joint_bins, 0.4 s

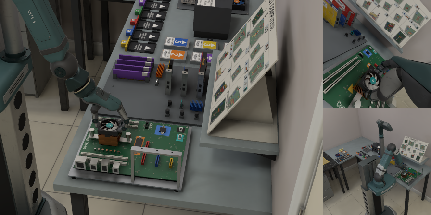R joints -91 31 129 -17 0, 32 478 84, 0 0 -100, -2 100 0, 54, tips 16 12 125, 24 81 125, 6 81 125. Torso joints 624. Base. Camera 1170 803 1040, -79 -12 -60, -16 99 2

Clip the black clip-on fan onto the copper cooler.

128 129 128 127 128 105 128 128 128 128 128 128 128 128 128 128 128 128 128
